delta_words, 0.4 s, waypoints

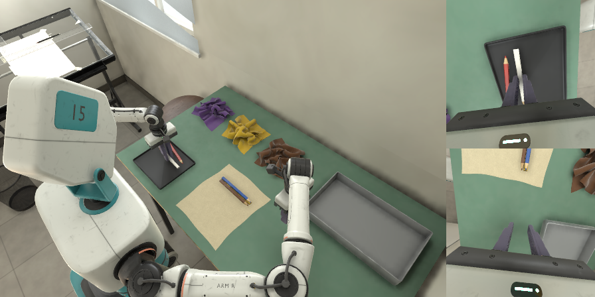R 157 893 455, 0 100 0, 73 0 68, 40. L -325 999 822, 0 100 0, -77 0 -64, 12. Base. Camera 1025, -6 76 65, 100 7 0

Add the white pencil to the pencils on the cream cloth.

L right 13 up 25 near 9 close 3 B500500500
